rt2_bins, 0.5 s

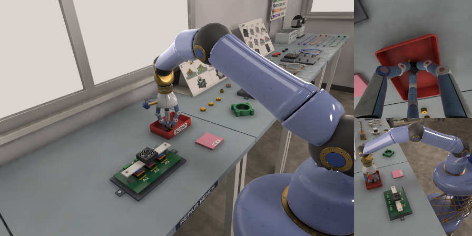R 648 -131 29, 0 0 -100, 69 -72 0, 18, tips 0 -15 146, 16 8 146, -16 9 146. Base. Camera 52 446 515, 60 -64 -49, -75 -66 -7

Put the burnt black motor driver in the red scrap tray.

0 124 128 160 128 128 128 191 128 120 128 135 132 129 122 132 129 128 128 128
